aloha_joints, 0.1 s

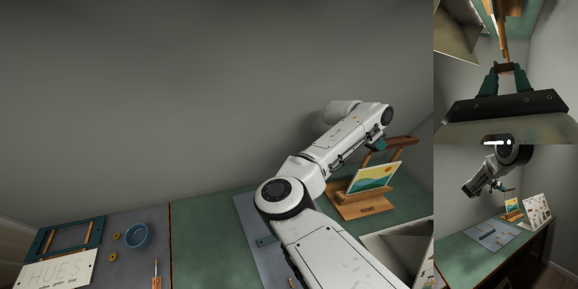R joints -18 57 69 85 94 58 -161, 908 -346 314, 2 -83 -56, 94 21 -27, 36. Torso joints 600. Base. Camera 522 195 721, 68 0 -73, 1 -100 0
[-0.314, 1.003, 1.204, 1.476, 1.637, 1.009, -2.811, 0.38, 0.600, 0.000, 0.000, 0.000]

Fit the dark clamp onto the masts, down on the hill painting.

[-0.320, 0.988, 1.208, 1.481, 1.644, 0.996, -2.797, 0.00, 0.600, 0.000, 0.000, 0.000]
